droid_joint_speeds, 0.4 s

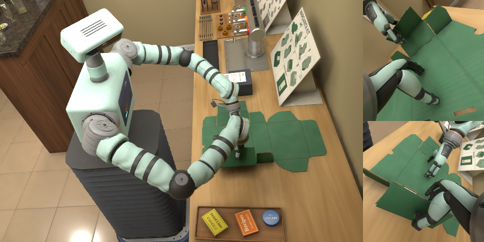R joints 65 43 -58 89 104 -90 5, 501 -124 82, -9 -33 -94, 24 91 -34, 29, tips 13 10 91, 13 67 91, 5 37 62. L joints 59 38 -63 84 95 -56 -14, 502 44 14, 1 0 -100, -25 97 0, 70, tips 13 2 105, 18 -82 105, 4 -79 104. Torso joints 256. Base. Camera 490 -916 1116, -15 69 -71, 98 4 -18

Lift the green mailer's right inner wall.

[0.03, -0.02, -0.02, -0.02, 0.01, -0.04, 0.04, 0.64, 0.000, 0.000, 0.000, 0.000, 0.000, 0.000, 0.000, 0.000, 0.000, 0.00, 0.00, 0.00, 0.00, 0.00, 0.00, 0.00, 0.10, 0.000, 0.000, 0.000, 0.000, 0.000, 0.000, 0.000, 0.000, 0.000, 0.000, 0.000, 0.000, 0.000]
